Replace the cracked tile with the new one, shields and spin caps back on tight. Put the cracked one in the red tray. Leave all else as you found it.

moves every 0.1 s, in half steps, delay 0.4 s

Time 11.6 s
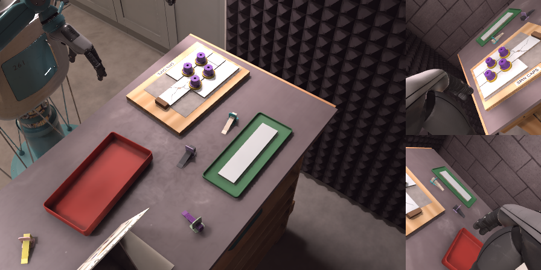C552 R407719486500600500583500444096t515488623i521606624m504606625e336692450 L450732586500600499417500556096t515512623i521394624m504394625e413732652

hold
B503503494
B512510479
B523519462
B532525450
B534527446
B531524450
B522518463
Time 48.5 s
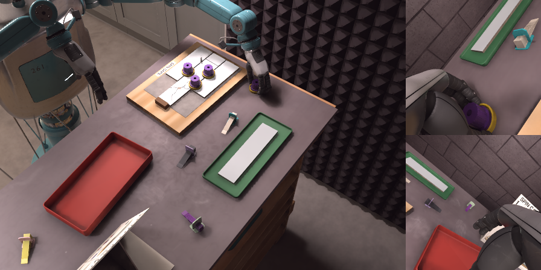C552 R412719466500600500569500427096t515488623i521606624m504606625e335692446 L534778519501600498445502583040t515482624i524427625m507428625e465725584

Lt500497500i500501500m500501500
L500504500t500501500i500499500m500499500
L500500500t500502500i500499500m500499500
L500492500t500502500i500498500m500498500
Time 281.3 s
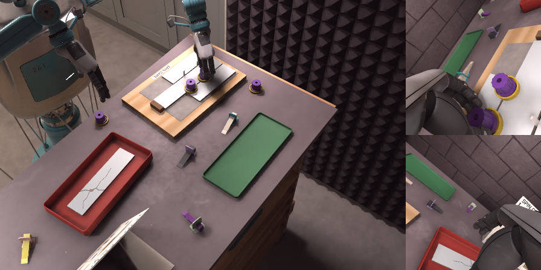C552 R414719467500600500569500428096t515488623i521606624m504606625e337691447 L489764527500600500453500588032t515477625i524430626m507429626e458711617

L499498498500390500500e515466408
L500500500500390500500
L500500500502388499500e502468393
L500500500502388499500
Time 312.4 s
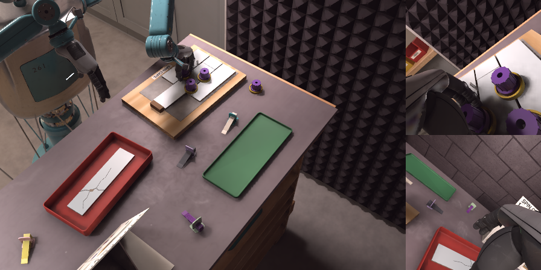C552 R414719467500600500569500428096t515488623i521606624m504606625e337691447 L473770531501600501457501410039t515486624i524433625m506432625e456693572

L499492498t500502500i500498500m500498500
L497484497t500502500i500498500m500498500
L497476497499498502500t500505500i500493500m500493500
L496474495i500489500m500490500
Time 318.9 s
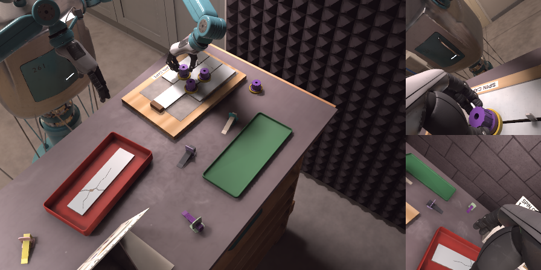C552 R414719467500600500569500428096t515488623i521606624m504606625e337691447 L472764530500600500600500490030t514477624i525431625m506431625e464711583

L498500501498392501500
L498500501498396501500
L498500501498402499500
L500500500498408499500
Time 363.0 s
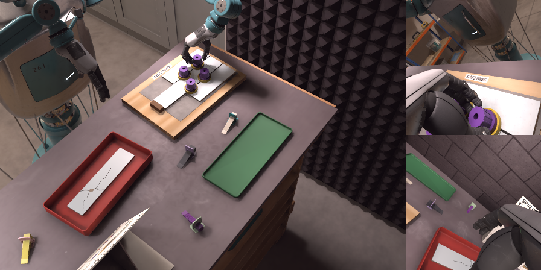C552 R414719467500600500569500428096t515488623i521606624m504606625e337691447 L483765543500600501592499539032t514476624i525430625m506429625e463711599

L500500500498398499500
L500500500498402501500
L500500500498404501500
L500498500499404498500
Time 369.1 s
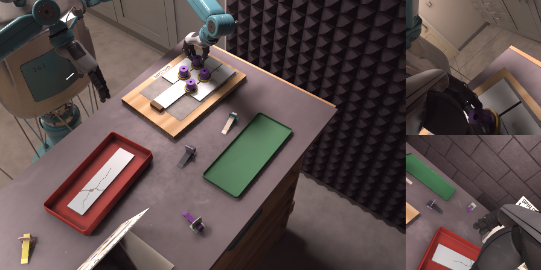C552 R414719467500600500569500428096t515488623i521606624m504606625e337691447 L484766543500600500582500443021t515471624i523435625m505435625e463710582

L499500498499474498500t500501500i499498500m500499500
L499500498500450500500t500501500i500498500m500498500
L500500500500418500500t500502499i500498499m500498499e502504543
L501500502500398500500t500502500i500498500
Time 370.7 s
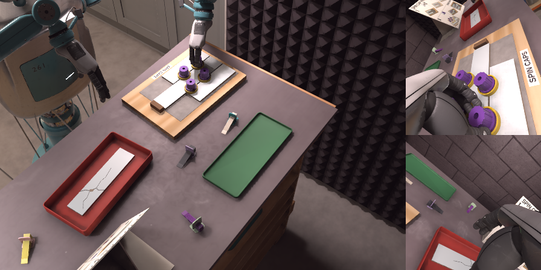C552 R414719467500600500569500428096t515488623i521606624m504606625e337691447 L483766543500600501508499600031t515476624i524430625m506430625e455719627

L501498498499400498500
Re500502500 L501500498499394498500e528462448
L502500499500390500500
L502498501499388498500
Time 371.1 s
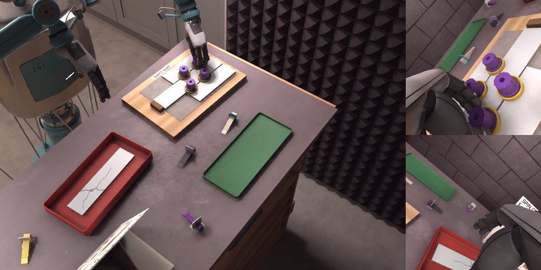C552 R414719467500600500569500428096t515488623i521606624m504606625e337691447 L483766543499600501441499581032t515476624i524429625m506430625e451723633

L500500500499388498500e532448397
L500500500502388499500e524446391
L500500500502390501500
L500500500502390501500
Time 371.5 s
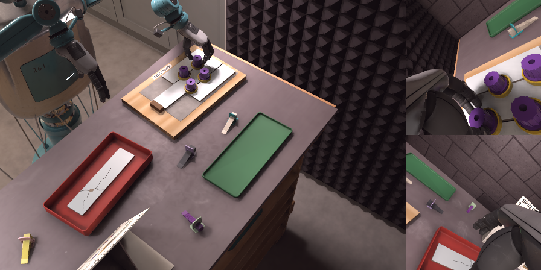C552 R414719467500600500569500428096t515488623i521606624m504606625e337691447 L483765542499600500401499516032t515476624i524429625m506430625e457716623

L500502500502390501500e503478412
L498500501502390499500e498478421
L499496498502422499500
L499500498500466500500
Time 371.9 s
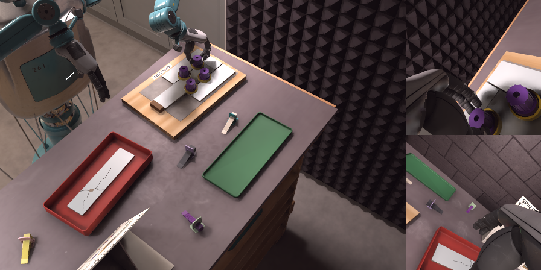C552 R414719467500600500569500428096t515488623i521606624m504606625e337691447 L483765542500600499421499439032t515476624i524429625m506430625e462707602

hold
hold
Li500501500
Lt500496500i500505500m500504500
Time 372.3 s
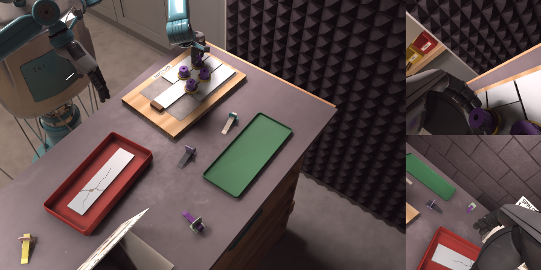C552 R414719467500600500569500428096t515488623i521606624m504606625e337691447 L483765542500600500474500403032t515476624i524429625m506430625e462704586

hold
Lt500496500i500505500m500504500
Lt500497500i500503500m500499500
Lt501493499i500504499m500504499
Lt502479493i499510496m499510496
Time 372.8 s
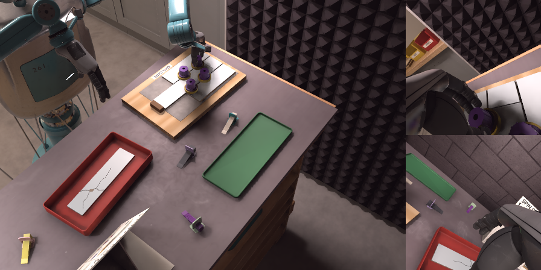C552 R414719467500600500569500428096t515488623i521606624m504606625e337691447 L483765542500600500475500403030t515476624i524431625m506431625e462704586

Lt503470488i498515495m499516494
Lt503473490i498513496m499513495
L501500502500520500500t502475491i498513496m500513495
L501500502500550500500t502477491m500512495
L501500502500578500500t502479493i498511497m500510496e496492545
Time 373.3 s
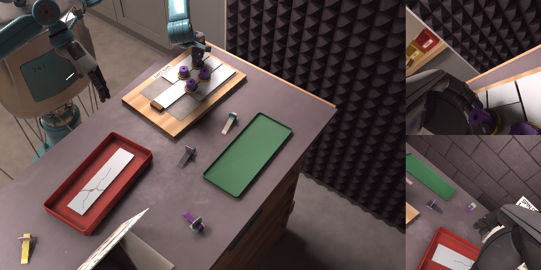C552 R414719467500600500569500428096t515488623i521606624m504606625e337691447 L483766542500600500475500403021t515471624i524436625m506434625e462704586

L501500502500596500500t501482494i498509497m500508497
L501500502500604500500t501484495i498507498m500507498
L502500501500606500500t501486496i499506498m500506498e489518591
L501500502500608500500t500487496
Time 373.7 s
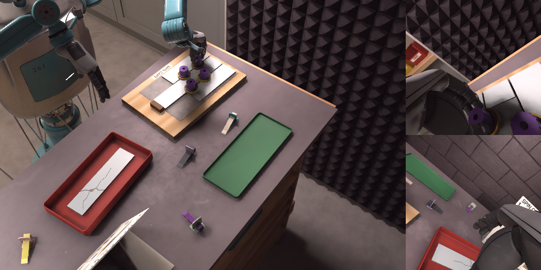C552 R414719467500600500569500428096t515488623i521606624m504606625e337691447 L483766542500600500452500412020t515471624i524437625m506435624e462704589

L501500502500608500500m500505498
L502500501500608500500t500486496
L502500501500608500500t500484495i499507498m500506498
L502500501498606501500t500482495i499508498m500507498
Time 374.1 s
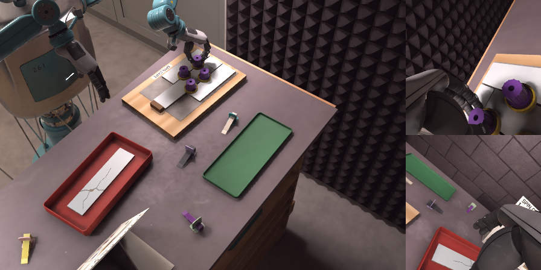C552 R414719467500600500569500428096t515488623i521606624m504606625e337691447 L483766542500600500404500470021t516472624i524437625m506435625e461705605

L502500501499602502500
L502500501499598502500m500508497
L502502501498596501500t500483495
L502502501498594501500t500485496m500507498
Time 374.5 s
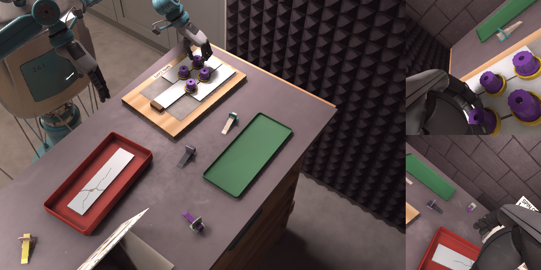C552 R414719467500600500569500428096t515488623i521606624m504606625e337691447 L483766542500600501412500548021t516472624i524436625m506435625e455716625

L504500499501594502500i498507498m500506498
L504500499501594502500t499486496
L502502499499600502500t499487496
L502502499499604502500i499507498
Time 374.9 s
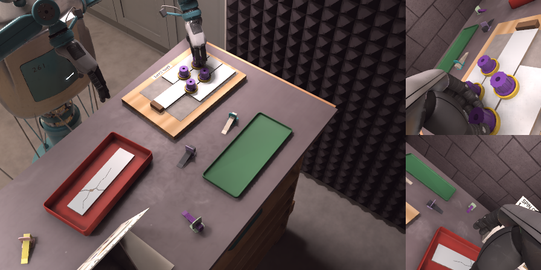C552 R414719467500600500569500428096t515488623i521606624m504606625e337691447 L483766543500600501466500594021t516471624i524436625m506435625e451723633

L502500499501608502500m500506498
L501500498501608502500e535478400
L501500498501608502500
L501500498501608502500
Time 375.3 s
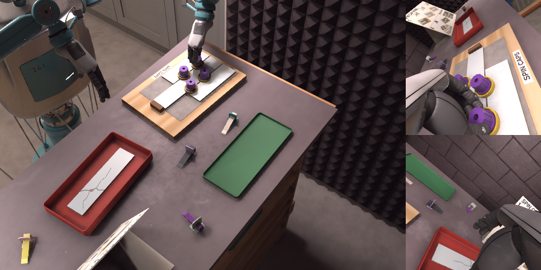C552 R414719467500600500569500428096t515488623i521606624m504606625e337691447 L483766543500600500536499593021t516471624i524436625m506435625e456719625

L501500498501610502500e511486397
L500500500500610500500t497486496i498508498
L500500500502608499500t494485495i498510497m500507497e500484421
L499500498502604499500t492486495e496478437
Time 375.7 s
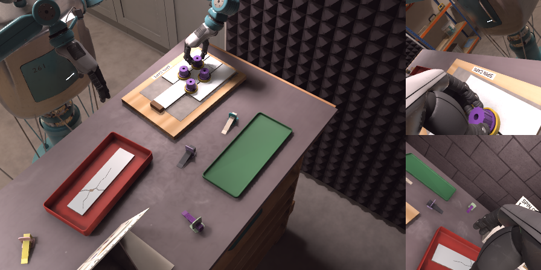C552 R414719467500600500569500428096t515488623i521606624m504606625e337691447 L483766543500600500592500539021t517471624i524436625m506435625e463715606

L501500498502568499500t489486496i499508498
L498498494500528500500t488486496m500508497
Lt488486495i500508498
Lt487487495i500507498
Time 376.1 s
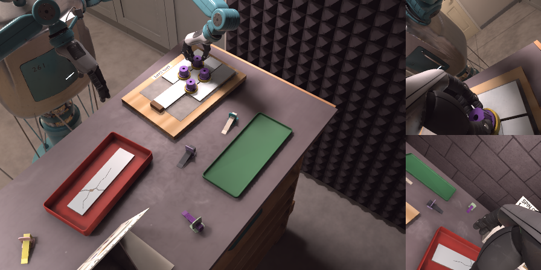C552 R414719467500600500569500428096t515488623i521606624m504606625e337691447 L483766543500600500592500462019t523470623i523436625m506435625e464713587

Lt493491497i500505498m501505498
Lt496497499i499502499m500502499
L499498496t500501500i499499500m500499500
L499494496t499501500i499499500m500499500e497488497
L498490494t499502500i499498500m500498500
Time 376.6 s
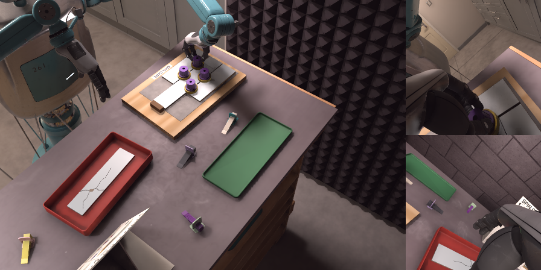C552 R414719467500600500569500428096t515488623i521606624m504606625e337691447 L484766543500600500582500443017t523469623i524437625m506435625e464711583

L495478485t499502500i500498500m500498500e495480483
L494466473500498500500t498505500i500495500m500495500e490470472
L493470462500486500500t495512500i500490499m500490500e491478463
L492486459500468500500t494511501e495494470
L494498460500440500500t495507501i500494500m501495500e500506487
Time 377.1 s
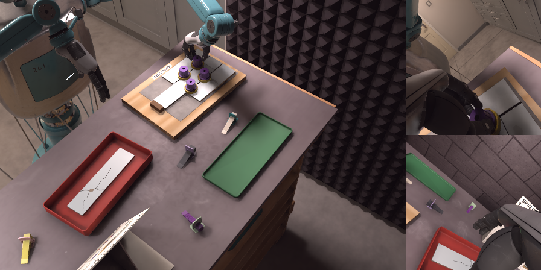C552 R414719467500600500569500428096t515488623i521606624m504606625e337691447 L483765542500600500582500443022t524471624i523434625m506433625e463709582

L494500466500418500500t496503500e507514517
L493500469500406500500t498501500e511520545
L493500469498402501500e512518563
L495502468498402501500e509516572
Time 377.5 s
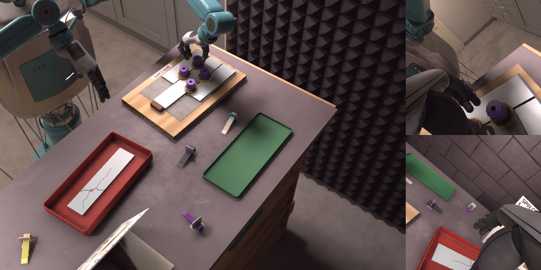C552 R414720467500600500569500428096t515488623i521606624m504606625e337691447 L482760534500600500590500457044t518482624i523423625m506424625e461706575

L495500468498402499500e505512580
L495500468499402498500e498506580
L494498466498402501500e490496574
L494498466498400501500e486484567
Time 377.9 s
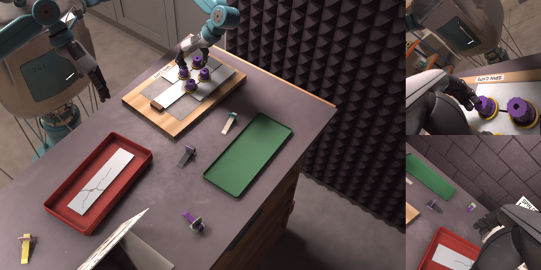C552 R414719467500600500569500428096t515488623i521606624m504606625e337691447 L481760528500600501599500516046t516484624i523422625m507423625e463709583

L493500469498402499500
L492500471498414499500e489492541
L493498475496430499500e495506526
L497498484496458499500
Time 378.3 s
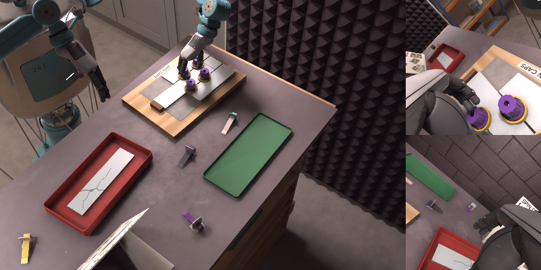C552 R414719467500600500569500428096t515488623i521606624m504606625e337691447 L480760521500600501564499577046t516484624i523422625m507423625e463709598

L499498496498484501500
L500500500
hold
Lt499498500i500502500m500502500
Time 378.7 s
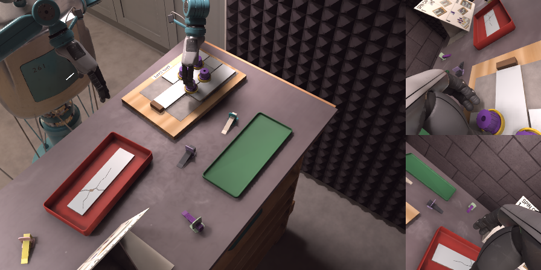C552 R414719467500600500569500428096t515488623i521606624m504606625e337691447 L478760515500600501506499600046t516484624i523422625m507423625e461707606

L501508502t499492500i500507500m500508500
L499516502t500488500i500512500m500512500
L499522502t500489500i500512500m500511500
L500524500t501492498i500504499m500503499
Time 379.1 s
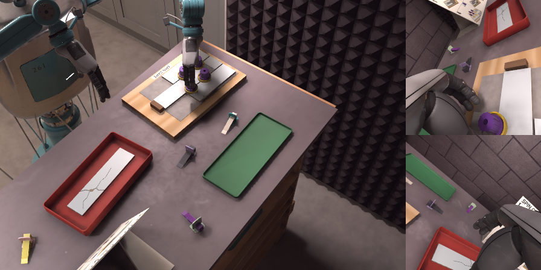C552 R414719467500600500569500428096t515488623i521606624m504606625e337691447 L478760514500600500499500600046t516484624i523422625m507423625e461707607

L500520500t500501500i500501500m500501500
L501518502t500496499i500502500m500502500
L500516500t500494499i500504499m500504499
L500508500t500492499i500505499m500505499
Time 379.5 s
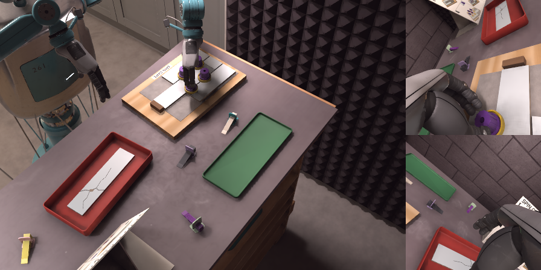C552 R414719467500600500569500428096t515488623i521606624m504606625e337691447 L478762514500600500499500600025t515473624i523433625m507434625e461709607

Lt500492498
Lt501491498m499505499
L500506500500506500500t501490497i499505499m499506498
L500506500500512500500t501489497
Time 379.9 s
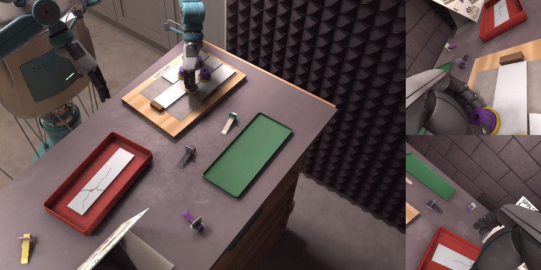C552 R414719467500600500569500428096t515488623i521606624m504606625e337691447 L478765514500600500499500600023t515473624i524435625m507435625e461710607

L501506502502530499500t501488497i499505499m500506498
L500504500502548499500t500487497i499506498
L500504500501570502500t499486497i499507498m500507498
L498506501501586502500t497485496i499508498e513514438
